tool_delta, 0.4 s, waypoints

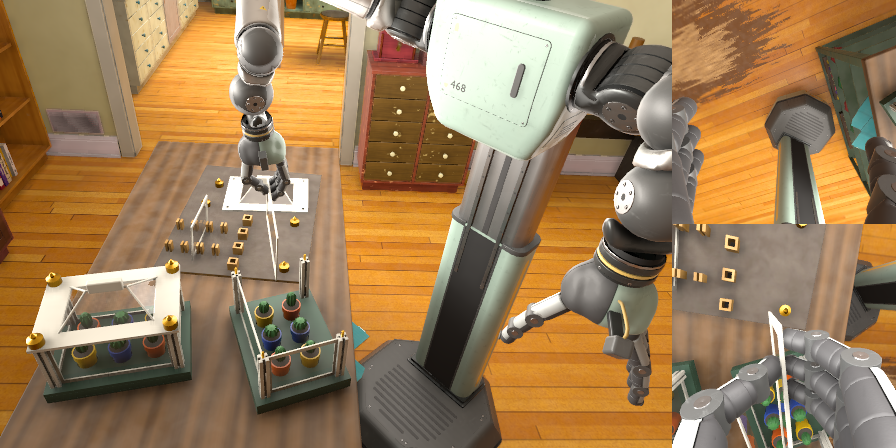R -106 571 849, 9 98 20, 97 -13 19, 0, tips 0 -10 144, 23 6 146, 0 6 146, -23 5 146. L 321 469 365, 1 100 0, -91 0 41, 126, tips 0 76 145, 23 -74 147, 0 -74 147, -23 -74 147. Base. Camera 847, 4 61 79, 100 -6 0

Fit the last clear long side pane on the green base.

R369577491499502484500t500516491i500492497m500490496r500491496 L500499500 B500500500
